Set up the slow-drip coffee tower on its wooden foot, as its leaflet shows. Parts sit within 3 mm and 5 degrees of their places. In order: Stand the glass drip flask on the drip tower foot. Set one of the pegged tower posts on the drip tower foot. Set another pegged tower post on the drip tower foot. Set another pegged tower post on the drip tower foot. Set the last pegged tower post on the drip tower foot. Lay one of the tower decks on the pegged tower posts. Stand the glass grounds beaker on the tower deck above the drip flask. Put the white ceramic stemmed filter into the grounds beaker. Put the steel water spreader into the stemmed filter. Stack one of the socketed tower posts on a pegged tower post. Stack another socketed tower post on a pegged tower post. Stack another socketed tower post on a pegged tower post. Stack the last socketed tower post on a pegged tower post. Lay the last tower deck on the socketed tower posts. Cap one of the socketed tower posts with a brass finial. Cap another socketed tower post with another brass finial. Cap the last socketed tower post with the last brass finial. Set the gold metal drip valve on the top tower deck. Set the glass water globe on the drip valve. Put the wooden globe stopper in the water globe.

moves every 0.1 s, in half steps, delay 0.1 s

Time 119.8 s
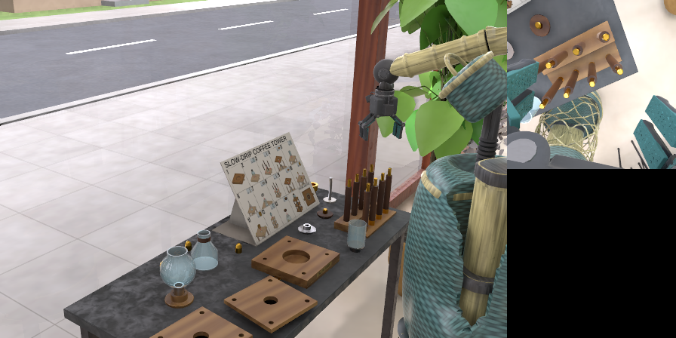C521 R612653724500600500598500522112e713558670

hold
R500498500
R500490500e500492500
R498482500e500482500
R498474498e498472500
R500468498e500466500
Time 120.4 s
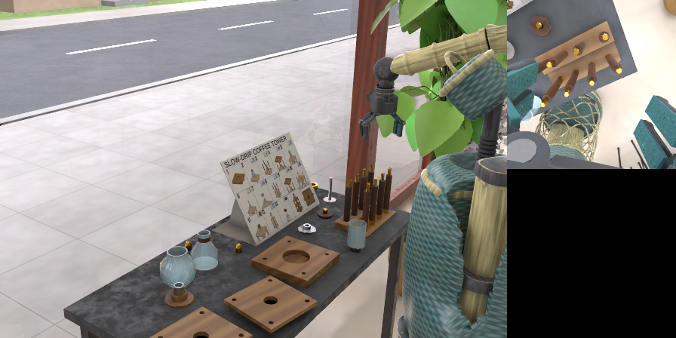C521 R612651724500600500598500522112e713556670

R500460500e500462500
R500452500e500460498
R498452500e500458496
R498456500e500460498
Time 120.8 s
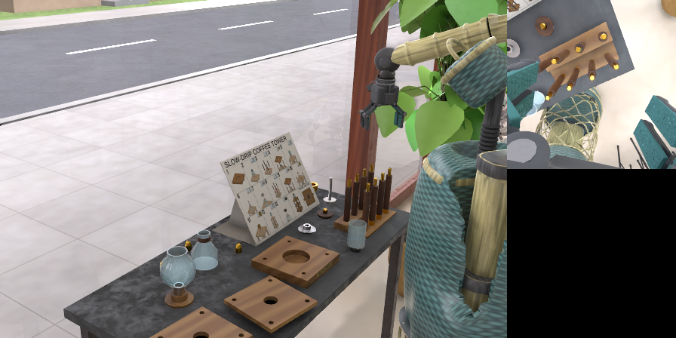C521 R612642724500600500598500522112e713548669

R500460500e500460500
R500462500e500460500
R500460500e500460500
R500460500e500462500
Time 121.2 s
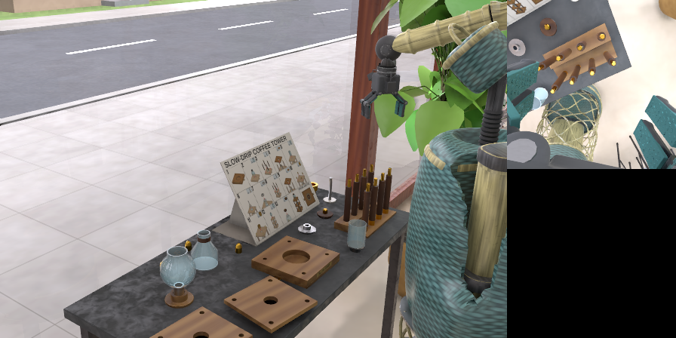C521 R612632724500600500598500522112e713539669

R500462500e500462502
R500462498e500460502
R498458498e500458500
R498458500e500458500
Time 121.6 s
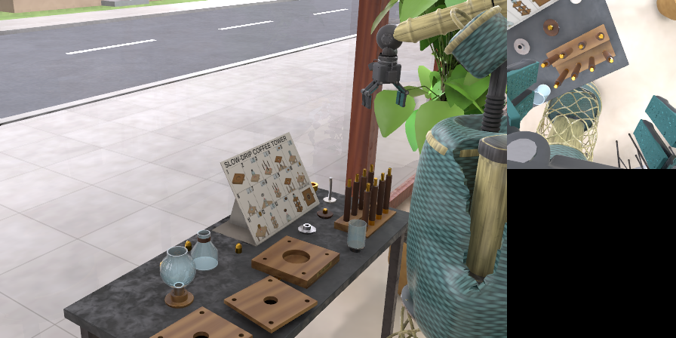C521 R612624724500600500598500522112e713530669

R500460500e500460500
R500460500e500460500
R500458500e500460500
R500460500e500460500
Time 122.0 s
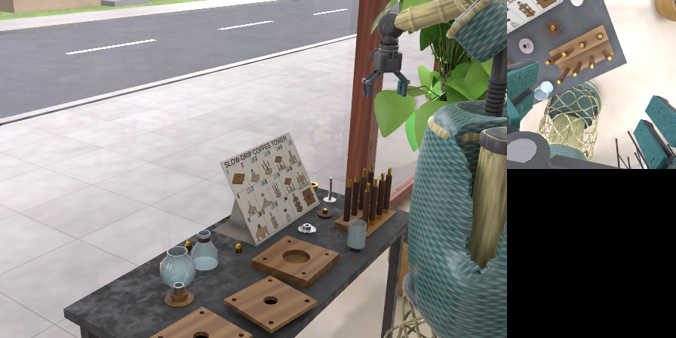C521 R612614724500600500598500522112e713521669

R500462500e500460500
R498462500e500460500
R498460498e500460500
R500458498e500460500
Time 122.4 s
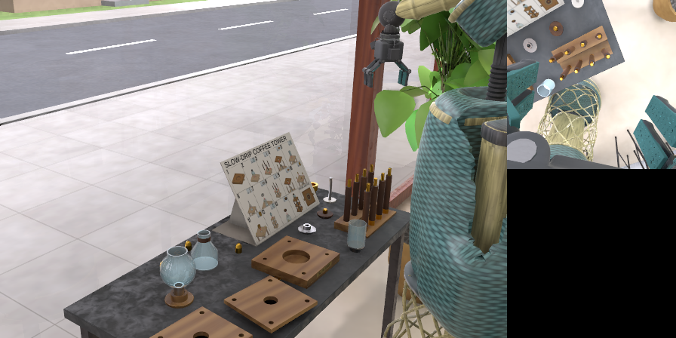C521 R612605724500600500598500522112e713512669

R500460500e500460500
R500462500e500460500
R500462500e500460500
R498458500e500460500
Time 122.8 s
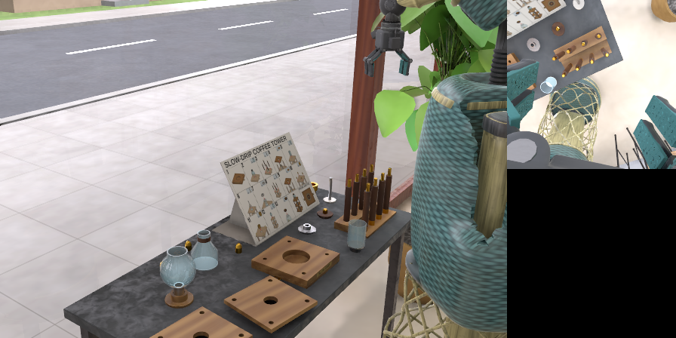C521 R612597724500600500598500522112e713503669

R498460500e500460500
R500460500e500460500
R500462500e500460500
R500468498e500462502
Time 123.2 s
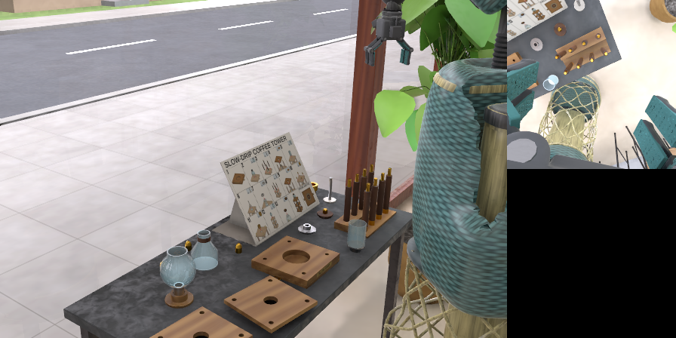C521 R612588724500600500598500522112e713494669

R500476498e500468504
R498484500e500478504
hold
R500498500
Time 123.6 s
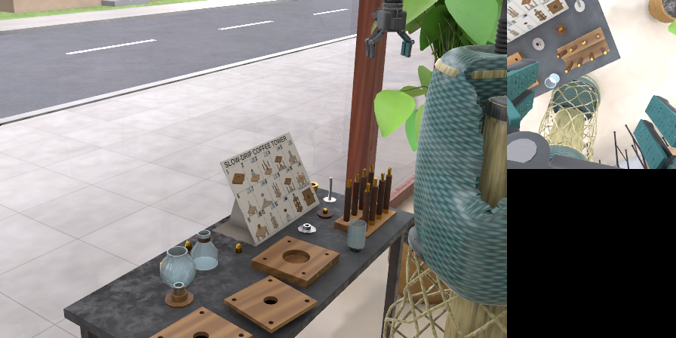C521 R612582724500600500598500522112e713487670

hold
hold
hold
hold
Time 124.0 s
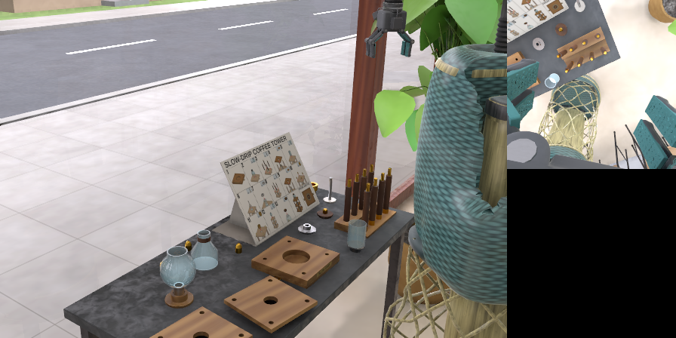C521 R612582724500600500598500522112e713487670

B493500500
B480500500
B466500500
B455500500
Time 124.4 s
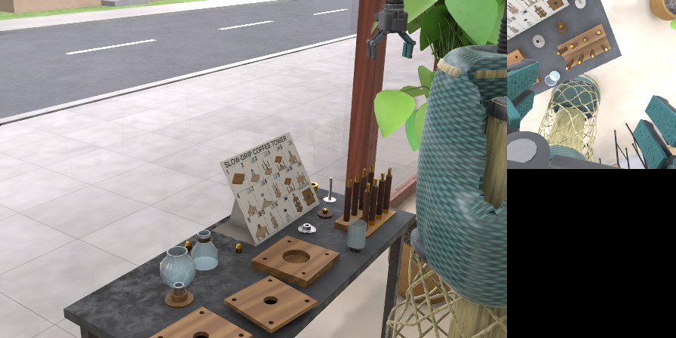C521 R613583719500600499598500522112e714487666

B447500500
B447500501
B450500501
B459500500
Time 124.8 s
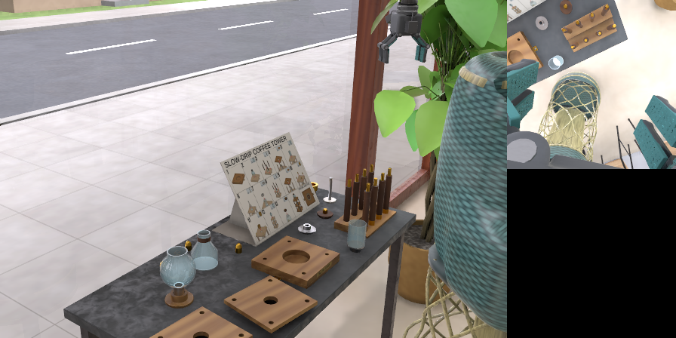C521 R618582696500600500598500522112e719487645

B473500500
B488500501
B498500506
B502500515
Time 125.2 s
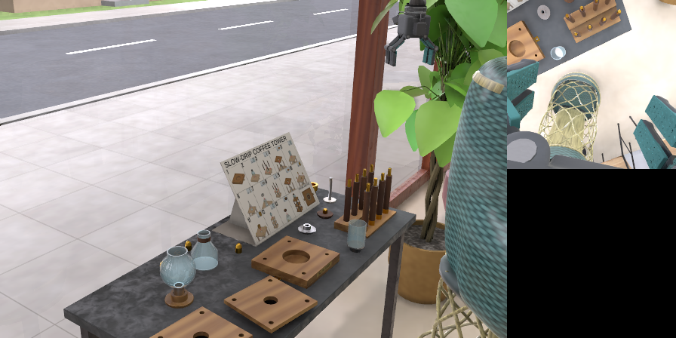C521 R620582686499600501598500522112e721487633

B504500526
R496496494 B505500537
R494498498 B506500548
B507500556
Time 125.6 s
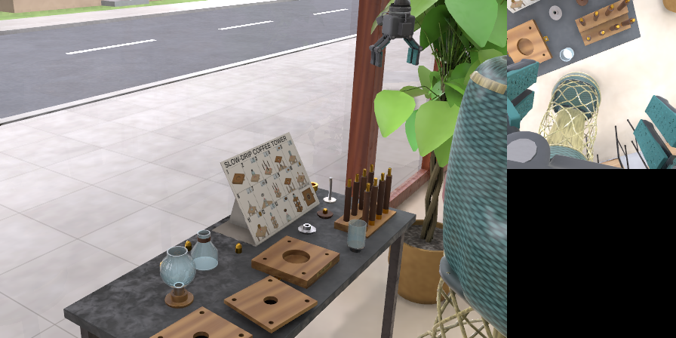C521 R605582683499600500595501531112e713487639

B509500563
R498500498 B509500569
B509501573
B510501577
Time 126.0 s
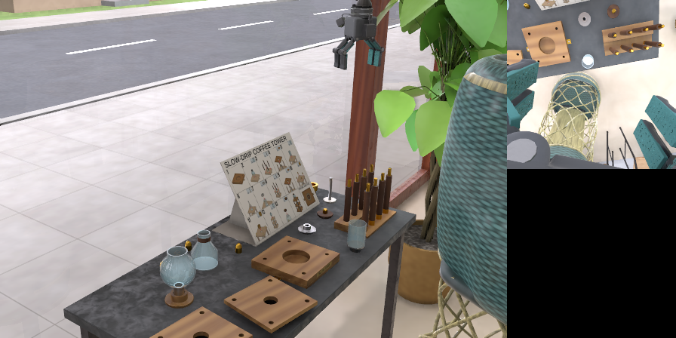C521 R574582674500600500587500549112e690487651

B510501577
R498500500 B510501576
B509501573
B508501569
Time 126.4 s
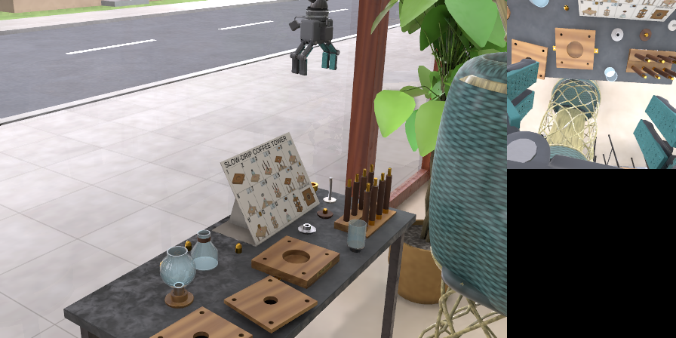C521 R541582655500600500573500568112e659487660

B508501565
B508500557
R502498500 B507500550
B505500540
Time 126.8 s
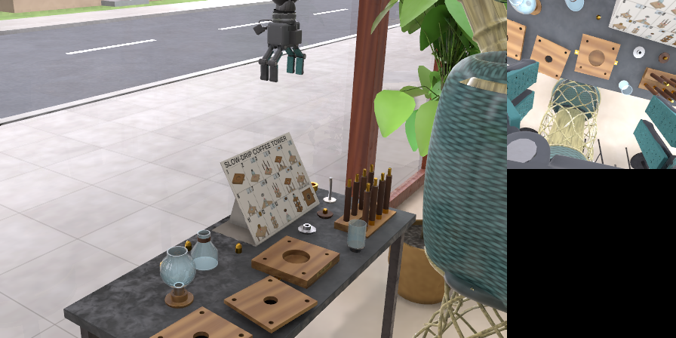C521 R519582634500600500559500581112e633487661

R504498500 B503500530
B502500519
hold
R502500504
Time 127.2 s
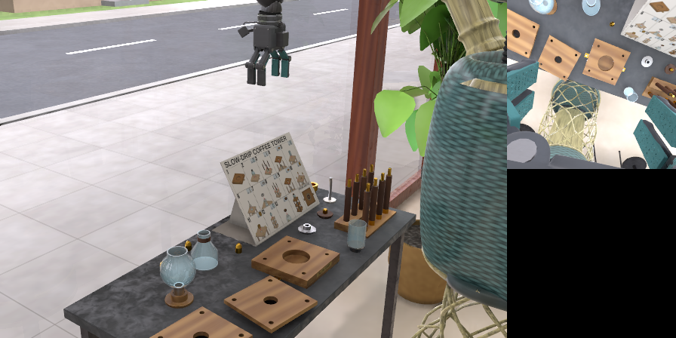C521 R511582624500600500552500586112e620487660

hold
hold
hold
hold
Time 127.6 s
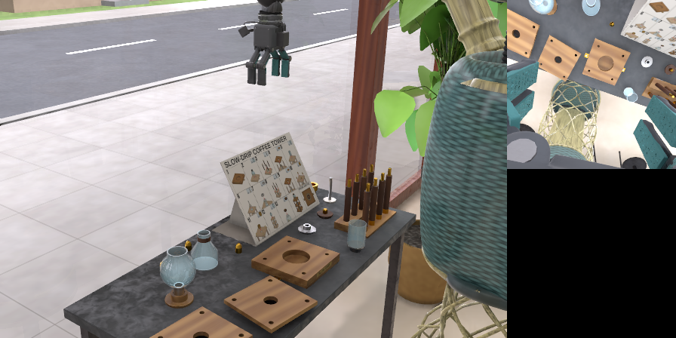C521 R511582625500600500552500585112e620487660

R496492500
R492492504
R480518505
R470552506500502500460
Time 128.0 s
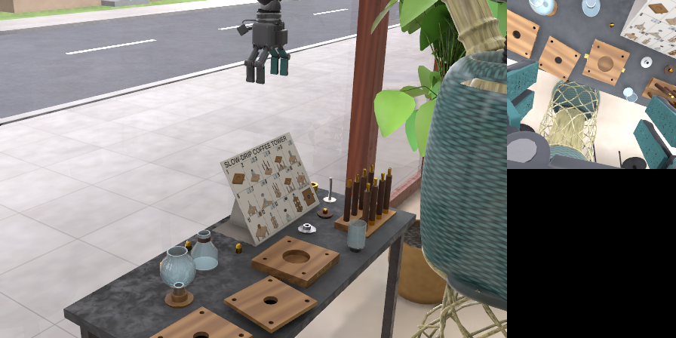C521 R510581625499600500552500585112e620487660

R461578508500502500460e446526505
R459592510500502500460e437534508
R459596512500502500472e436536504
R461596510e436538500
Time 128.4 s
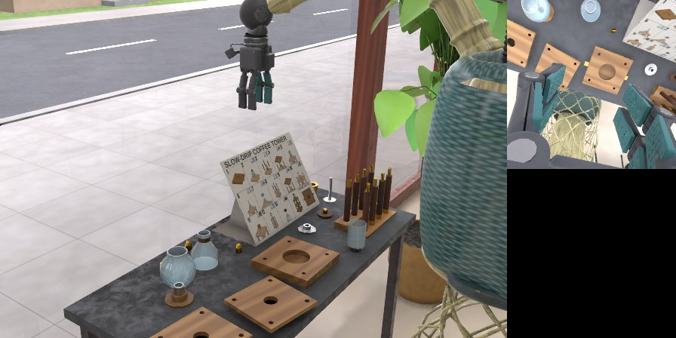C521 R502599627500600500553500585066e609493661

R459596510500502502500e436542500
R459596510e438544500
R459598510500502502500e436548500
R459596510e436550498
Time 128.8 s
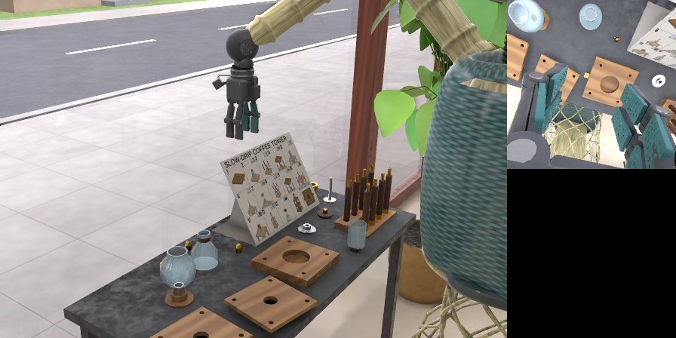C521 R493621629500600499554500584064e594502661

R461596510502502500500e438552498
R461596510e438556498
R459598510500502502500e440560497
R459596512500502502500e442562497
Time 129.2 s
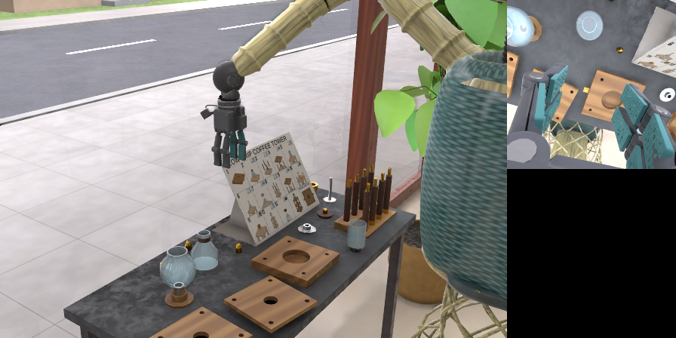C521 R484642632501600500556500583064e580514661

R461596512e444566497
R459596510500502502500e444570495
R459596510500504502500e446574493
R459596510e450574493
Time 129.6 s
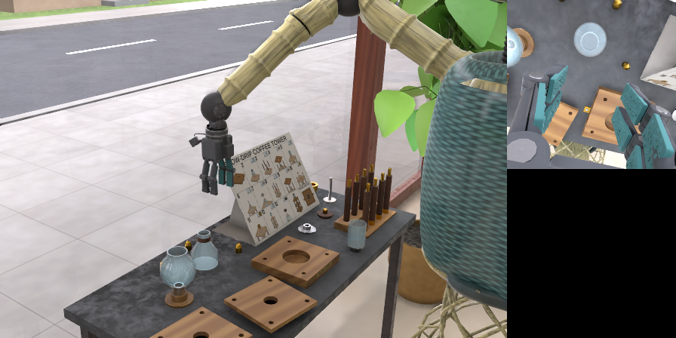C521 R475664634501600499557500582064e567530660

R461596510502502502500e452578493
R463594510e454580491
R467584508e464572494
R476570507
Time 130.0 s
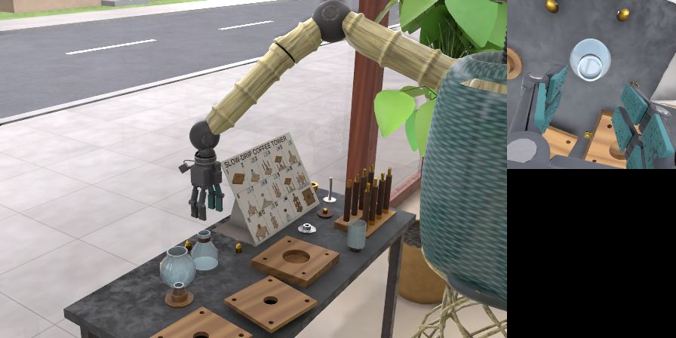C521 R466685636501600500558500581064e556547659

R488548503
R496528502
R498512500
R500504498500500500500
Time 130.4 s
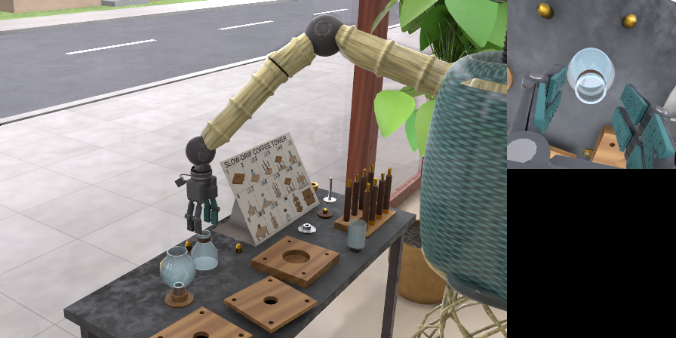C521 R464694637500600500558500581064e552557658

hold
hold
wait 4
R502518498
R504536498
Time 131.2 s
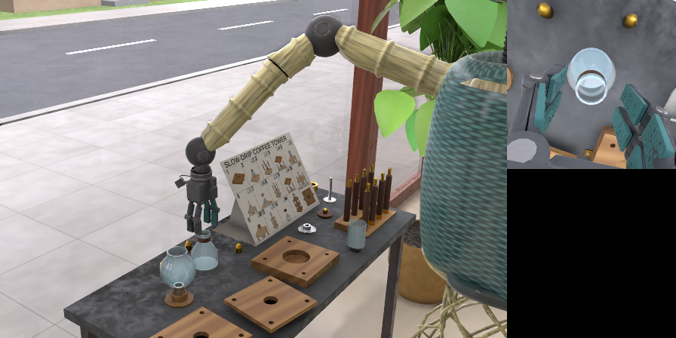C521 R464695637500600500558500581064e551557657

R502540498
R500532500
R500522500
R500514500
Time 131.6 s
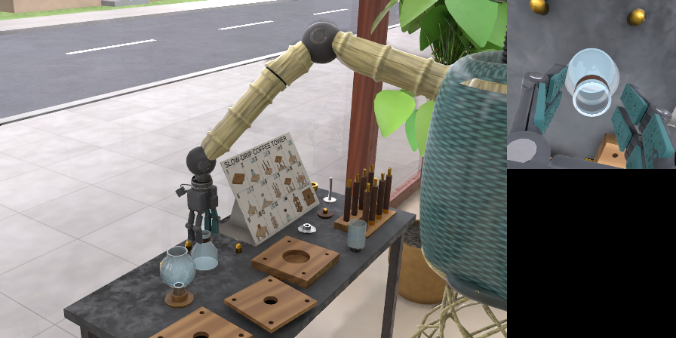C521 R464703637500600500558500581064e549562657

hold
hold
R500498500500500500465
hold
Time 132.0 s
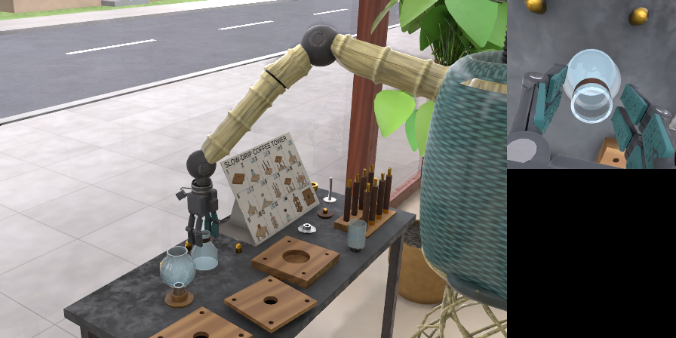C521 R464704637500600500558500581064e549564656

R500500500
hold
hold
hold
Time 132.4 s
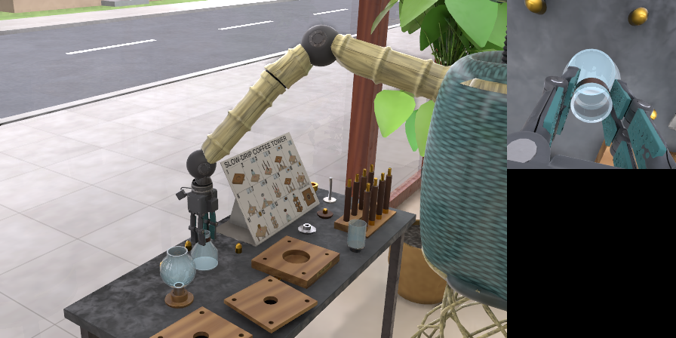C521 R464704637500600500558500581038e549564656

R502496500
R510480501e510482509
R522460501e519460513
R550452501e529438516
R578458500e535426516
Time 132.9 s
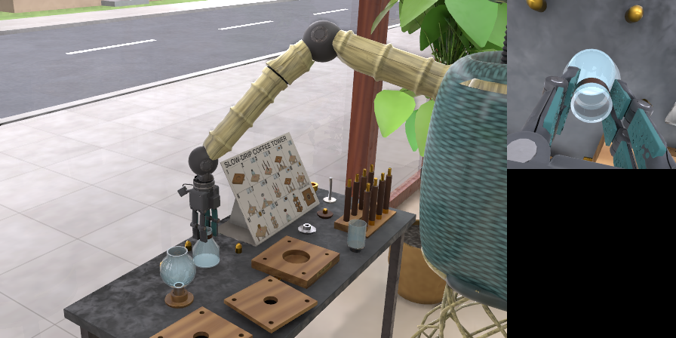C521 R466700637500600500558500581038e551560658

R592468503e539426516
R598478504e537434514
R600486504e535442510
R598486504e534444506
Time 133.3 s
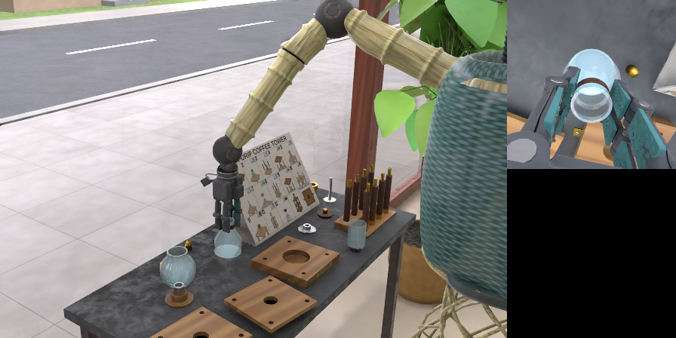C521 R485693637499600500558500581038e559543661

R598488504e532448502
R598490504e530450498
R598492504e528454496
R598492504e527454489
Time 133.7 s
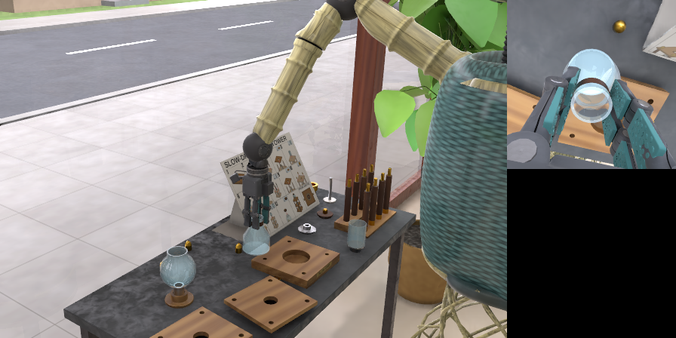C521 R507691638499600500558500581038e566531661

R592494503e521460485
R584496503e515466481
R566504502e505478480
R544510500e497492484
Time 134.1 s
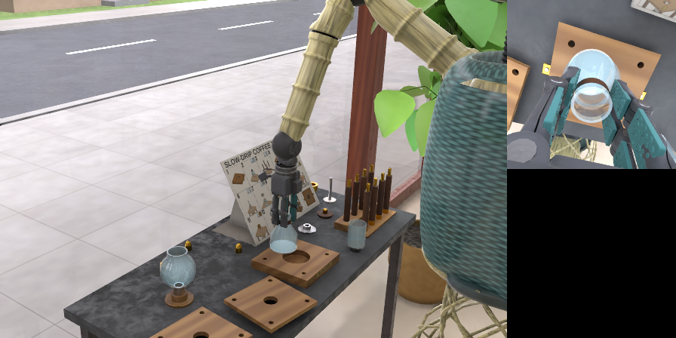C521 R527690639500600500558500581038e571521657

R522514499e491504489
R506516500e488510493
Re490508495
R500502500
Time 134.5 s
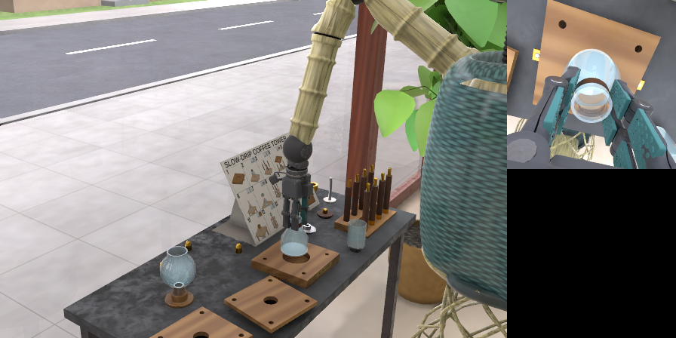C521 R534693639500600500558500581038e569521654

hold
hold
R506508494
R513514491
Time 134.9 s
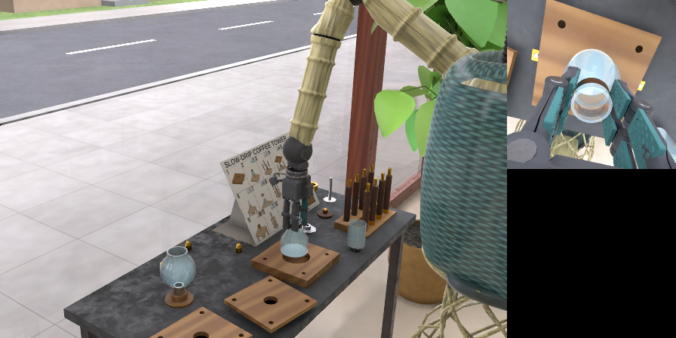C521 R534693639500600500558500581038e569522654

R508516492
R502516498
R502520500
R500522500
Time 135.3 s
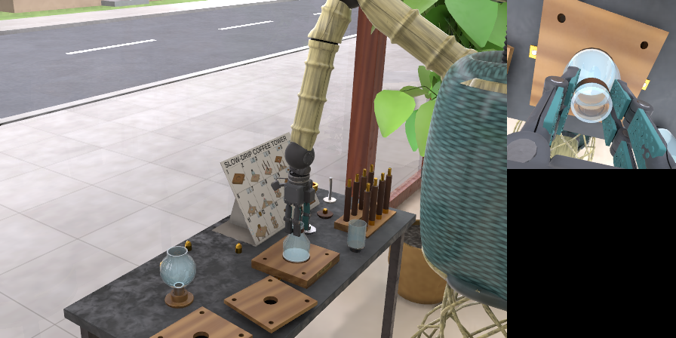C521 R535697638500600500558500581038e565524650

R500520498
R500516498
R500510500
hold
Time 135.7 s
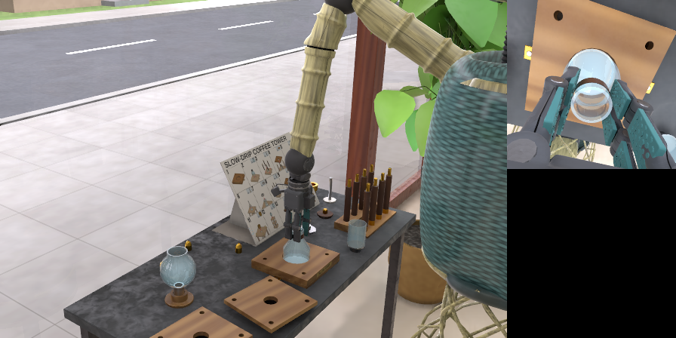C521 R535702638500600500558500581038e561527648

hold
R500502500500500500523
hold
hold
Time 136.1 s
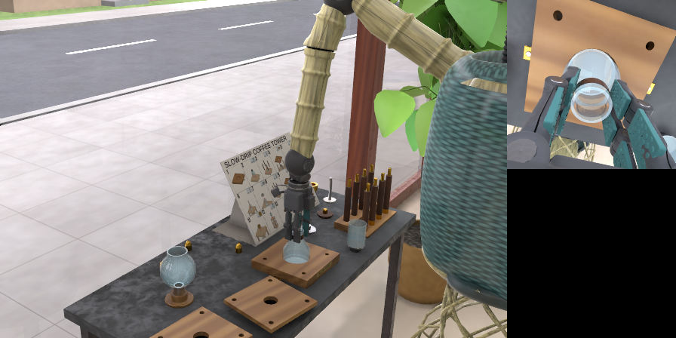C521 R535702638500600500558500581041e561528648

hold
R500484500e512490507
R500460500e531470520
R498440506e550456535
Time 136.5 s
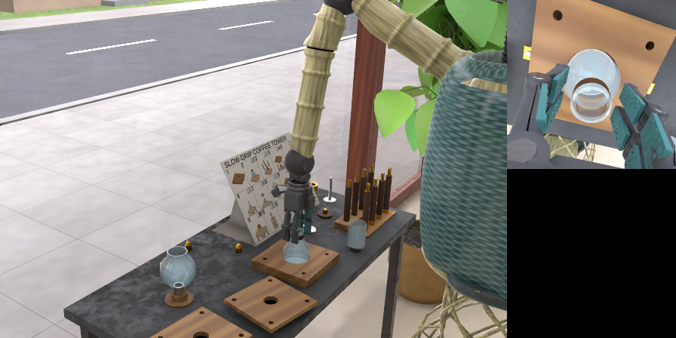C521 R535701638500600500558500581061e562527648

R497428518500502500500e565454550
R498432532500508500500e569460558
R499446546500518500500e563470556
R507460558500530500481e557478547
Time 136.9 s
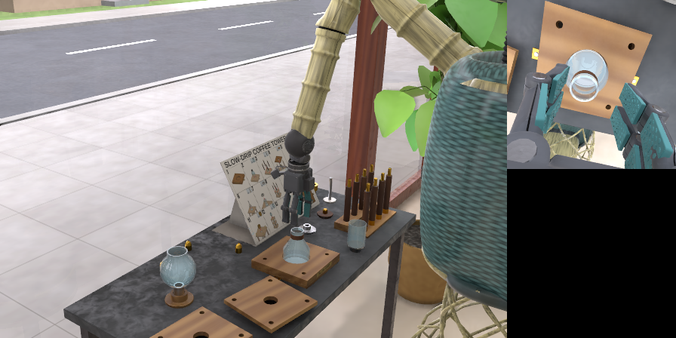C521 R535687642500600500560500580061e575517657

R518466571500538500500
R534472578500542500500
R547474583500546500500
R556476581500550500500e556476531
